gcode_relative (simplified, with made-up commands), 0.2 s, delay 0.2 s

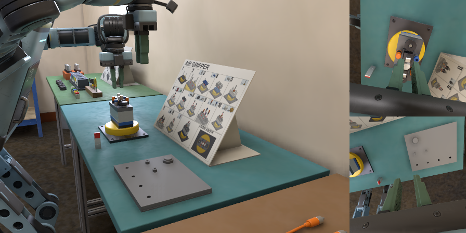R 442 -365 306, 0 1 -100, 16 -99 -1, 23. L 403 -42 183, 1 1 -100, 99 16 1, 15. Base. Camera 299 -1175 381, 26 92 -28, 96 -28 -1

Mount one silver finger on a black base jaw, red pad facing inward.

T2 G91 G1 X0.0 Y0.2 Z0.5
